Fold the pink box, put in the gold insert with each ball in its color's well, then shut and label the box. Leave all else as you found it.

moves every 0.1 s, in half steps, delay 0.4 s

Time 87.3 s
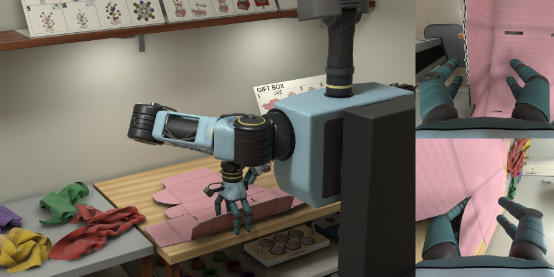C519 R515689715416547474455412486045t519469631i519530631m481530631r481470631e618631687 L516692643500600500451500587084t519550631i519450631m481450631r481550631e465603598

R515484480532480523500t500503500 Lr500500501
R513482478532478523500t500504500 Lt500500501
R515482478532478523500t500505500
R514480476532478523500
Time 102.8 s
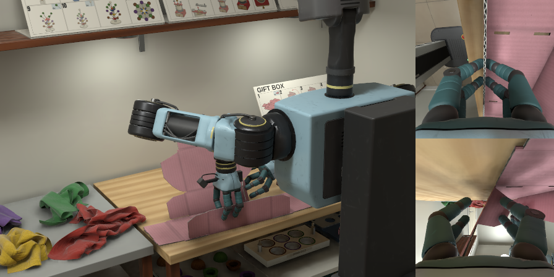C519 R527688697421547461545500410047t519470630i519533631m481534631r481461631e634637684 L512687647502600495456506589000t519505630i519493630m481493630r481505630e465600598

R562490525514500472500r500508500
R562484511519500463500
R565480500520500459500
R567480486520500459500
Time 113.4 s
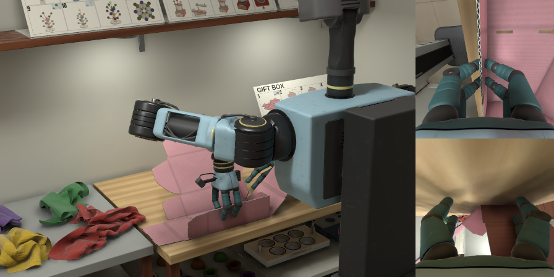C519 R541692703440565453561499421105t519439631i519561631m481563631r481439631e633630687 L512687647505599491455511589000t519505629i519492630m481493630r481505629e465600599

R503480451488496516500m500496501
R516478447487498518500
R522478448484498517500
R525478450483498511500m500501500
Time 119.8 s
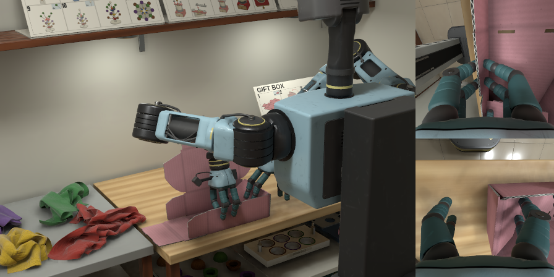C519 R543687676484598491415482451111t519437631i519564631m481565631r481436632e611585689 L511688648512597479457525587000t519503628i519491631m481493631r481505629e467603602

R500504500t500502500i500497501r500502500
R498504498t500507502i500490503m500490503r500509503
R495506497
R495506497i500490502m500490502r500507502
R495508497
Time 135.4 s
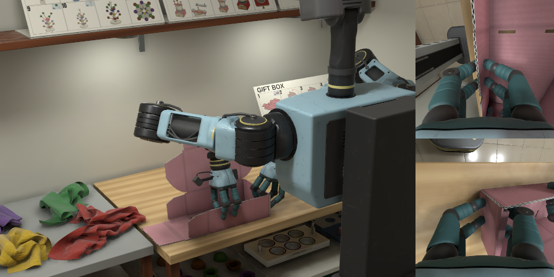C519 R541692673468593482419463454003t519495626i519515629m481515629r481495628e617593692 L512688649512597479457524587000t519503628i519491631m481493631r481505629e467603602

Ri500485494
Rt500508497i500475488m500476488r500520489
Rt500514492i500466479m500467480r500528481
Rt500514492m500466479 L500512498
Ri500466479r500528481 L500508498
L500506498t500489494i500522488m500521488r500482489
Lt500499500i500499500m500499500r500499500
Lt500502500i500498500m500498500r500502500
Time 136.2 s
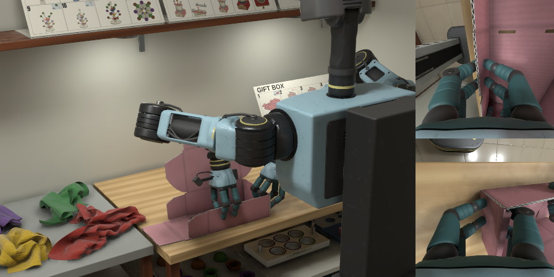C519 R541693673468593482419463454002t519497625i519516629m481515629r481497626e617593692 L512688649512597479457524587000t519503628i519491631m481493631r481505629e467603602

Lt500504500i500496500m500496500r500504500
Lt500512501i500491500m500490500r500511501
L497502496t500515502i500490500m500490500r500514502
Lt500511502i500494500r500511502
L496500499t500504501m500497500r500505501
hold
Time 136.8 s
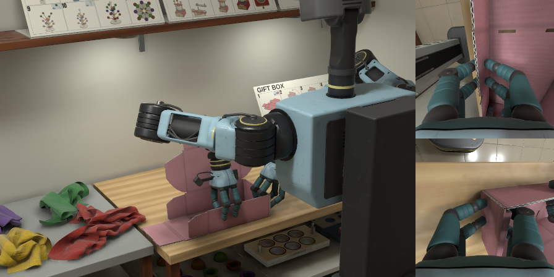C519 R541693673468593482419463454002t519498625i519516629m481515629r481497626e617593692 L512688649511597479457524587003t519507629i519487631m481489631r481508629e467603602

hold
L494486503
L491458509t500501500
L488430516
L487416520502500498500
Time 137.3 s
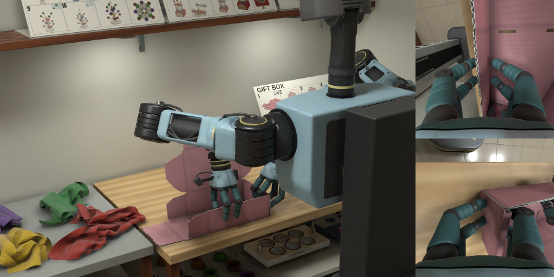C519 R541693673468593482419463454002t519498625i519516629m481515629r481497626e617593692 L512688648511597478457524587023t519519631i519480631m481480631r481520631e467603602

L490420526507498491500t500496500i500506500m500505500r500496500
L493436533515496481500
L498456539524494472500t500496500i500506500m500505500r500496500
L502472540529492465500t500496500i500506500m500505500r500496500
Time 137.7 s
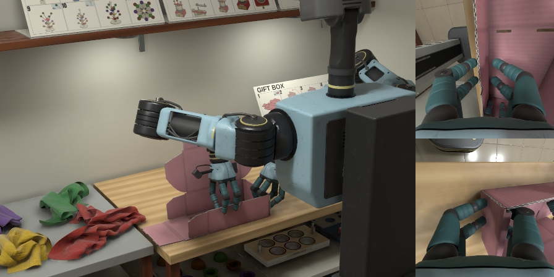C519 R541693673468593482419463454002t519498625i519516629m481515629r481497626e617593692 L511681650511597479457524587024t519520631i519480631m481480631r481520631e467601602

L504482540531492463500t500496500i500506500m500505500r500496500
L506486540531492463500t500496500i500506500m500505500r500496500
L506488540533492463500t500496500i500506500m500505500r500496500
L506490540533490463500t500496501i500505500m500505500r500496501
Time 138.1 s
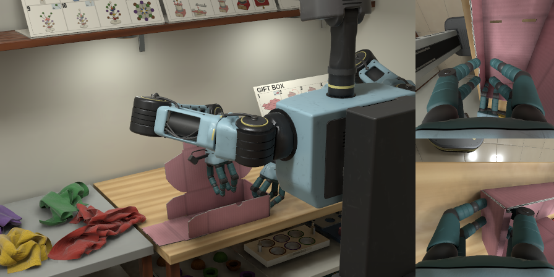C519 R541693673468593482419463454002t519498625i519516629m481515629r481497626e617593692 L511671656521597488457521588013t519516631i519486631m481485631r481516631e465597598

L504490540533490463500t500496500m500505500r500496500
L504490540533490463500t500495500m500504500r500495500
L506490540533492463500t500498499i500502499m500501499r500498499
L506490540533492463500t500492497i500513494m500511495r500488495e494538477
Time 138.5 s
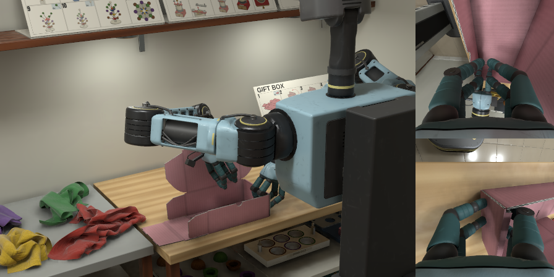C519 R541693673468593482419463454002t519498625i519516629m481515629r481497626e617593692 L513668663541591505457514589001t519511631i519493632m481491631r481511631e462601592

L508492541533492463500t500496499i500507497m500506498r500494498e497540478
L512494541533490463500t500496498m500505498
L520502539532492461500t500496498
L530510540530494459500t500497498
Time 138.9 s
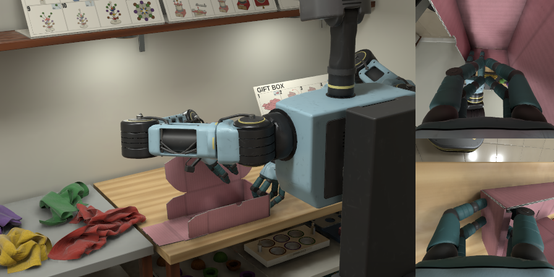C519 R541693673468593482419463454002t519498625i519516629m481515629r481497626e617593692 L515666670557579523455507589000t519508631i519494632m481494631r481508631e460607587

L542520538528496457500
L552528537526496458500i500505498r500496498
L556532536523496462500
L558532534516498471500i500505497
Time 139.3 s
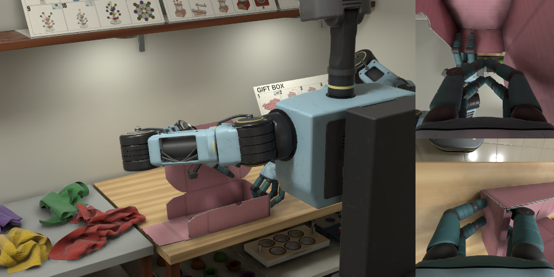C519 R541693673468593482419463454002t519498625i519516629m481515629r481497626e617593692 L517664676569563536452502588000t519507631i519495632m481495631r481507631e459614584

L549528527511498482500t500497499
L531518516m500504498
Lt500498499
Li500504498
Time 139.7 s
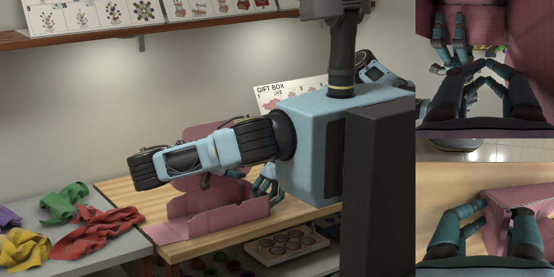C519 R541693673468593482419463454002t519498625i519516629m481515629r481497626e617593692 L526667683581538545451500587000t519508631i519495632m481495631r481507631e464627586

hold
Lr500496498
hold
hold
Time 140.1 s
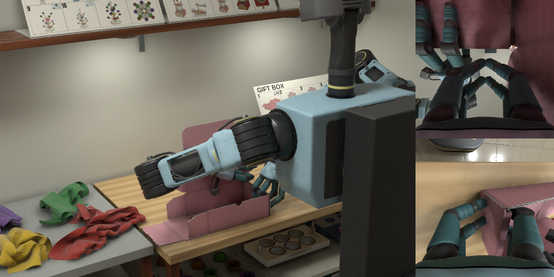C519 R541693673468593482419463454002t519498624i519516629m481515629r481497626e617593692 L531670686582531547451500587000t519508631i519495631m481495631r481507631e468633589

L496502499
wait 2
L496508501
L496522501500502498500r500497498
L496532501500504498500m500503498
L496536501
L496532501
L496530499t500494497i500511494m500510495r500490495
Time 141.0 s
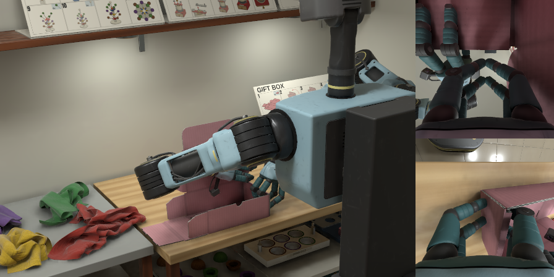C519 R541693673468593482419463454002t519498624i519516629m481515629r481497626e617593692 L531670686582531547450500587000t519508631i519495631m481495631r481507631e468634589

L498530498t500484491i500525484m500524485r500475485
Lt501475484i500536471m500535472r500464473
Lt501475484i500536471m500535472r500464473
hold
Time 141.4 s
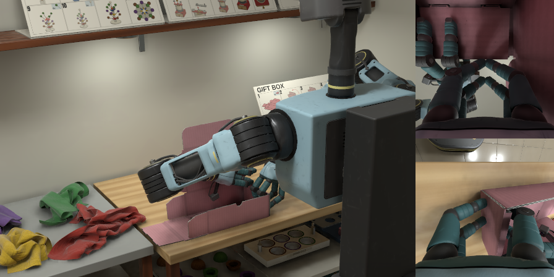C519 R541693673468593482419463454002t519498624i519516629m481515629r481497626e617593692 L531674686584530546452500588000t518507630i519495631m481495630r481508630e470636590

Lm500535472
hold
Lt501475485i500536472m500536472
hold
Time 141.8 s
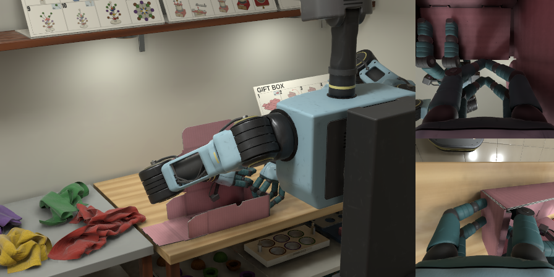C519 R541693673468593482419463454002t519498624i519516629m481515629r481497626e616594692 L531674686584530546452500588000t518506629i519496629m481496630r481505629e470637590

hold
hold
L496516503
L496506503
L498494502
L498484502i500537471
L498482502
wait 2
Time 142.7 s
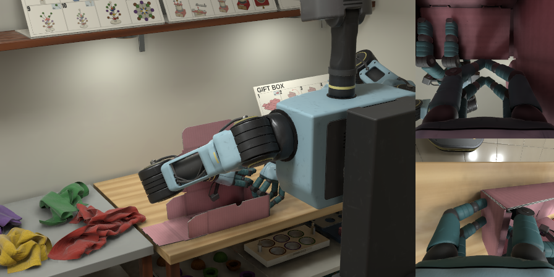C519 R541693673468593482419463454002t519498624i519516629m481515629r481497626e617594692 L531674686584530546452500588000t518505629i519496630m481496630r481506630e470636590

L498498498
hold
hold
R495520497t500510496i500470484m500471484r500523486
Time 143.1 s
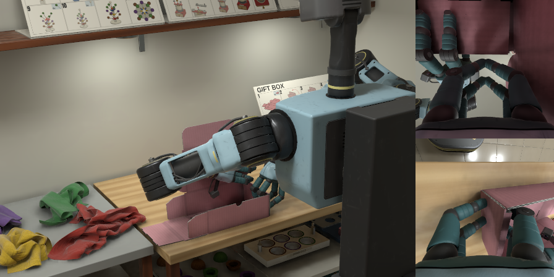C519 R541693673468593482419463454002t519498624i519516629m481515629r481497626e617593692 L531672687583531546452500588000t519505629i519496630m481496630r481506630e469635590

R495522497t500507498i500474487m500475488r500519490 Lt500478487i500534474m500533475r500468476
R495524497t500505499i500477489m500478490r500516492 Lt500484491i500526482m500525483r500475484
Rt499504499i500479491m500480491r500515493 Lt500490495i500518490m500516490r500484491
Rt499503500i500481492m500481492r500513494 Lt500497498i500508495m500507496r500494496
Ri500482492m500483493r500512495 Lt500501500i500502499m500501499r500500499
Rt500502501i500483493r500511496 Li500501499m500501499
R495524497m500484494 Lm500501499
Rt500501501i500483494
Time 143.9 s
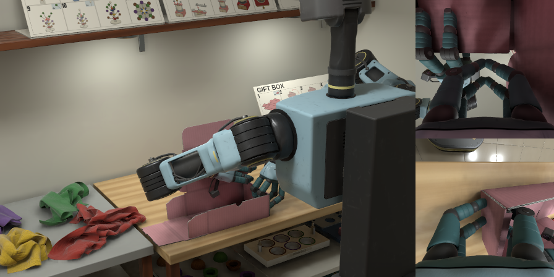C519 R541693673468593482419463454003t519497625i519516630m481516629r481497626e617594692 L531672687583531546452500588000t519506630i519496630m481496630r481506630e469635590

Ri500484494m500484494r500510497 Lt500501501i500497501m500498501r500502501
Rm500485494 L496504499500498500500
Rr500509497 L496510499i500498501
L495518497t500498500i500500501m500500501r500500501
L496526499500498500500i500501500m500501500r500499500
L496530499t500497500i500502500r500498500
L498528498t500497498i500508496m500507497r500494497
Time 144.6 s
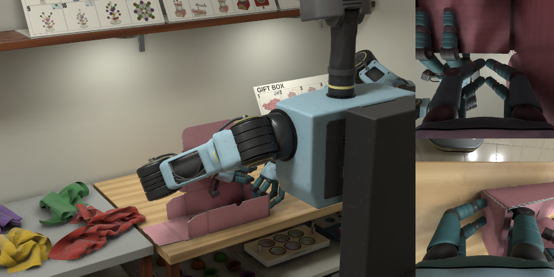C519 R541693673468593481419463454003t519497625i519517630m481517630r481497626e617594692 L531672687583531546452500588000t518509631i519493631m481493631r481509630e469635590

L498530498t500487492i500523486m500522487r500479488
Lt501478485i500534474m500533475r500468476
L494528501t501476484i500536471m500535471r500465473
Li500535472m500534472r500466474
